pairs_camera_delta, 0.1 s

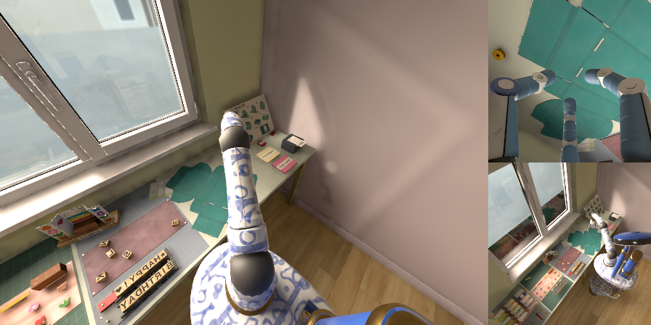R -63 -33 956, 0 72 69, -34 65 -68, 43, tips 0 -29 146, 26 15 146, -25 15 146. Base. Head -46 44. Camera 1536, 0 -72 -69

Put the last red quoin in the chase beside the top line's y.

position x=+0 y=+0 z=+0 grip=-1 thumb thumb_x=+0 thumb_y=+0 thumb_z=+0 index index_x=+1 index_y=+0 index_z=+0 middle middle_x=+0 middle_y=+0 middle_z=+0 | base forward=+1 left=-51 turn_left=+0.1
